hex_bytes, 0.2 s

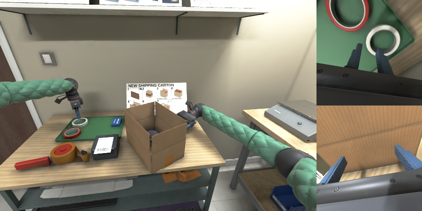R 96 474 702, -81 20 -55, -56 0 83, 108. L -527 482 830, 0 100 0, -56 0 83, 32. Base. Camera 572, 0 44 90, 100 0 0

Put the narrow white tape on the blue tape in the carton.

8047FA7FF80080080004880D7ED9E6800800800B5C800800800
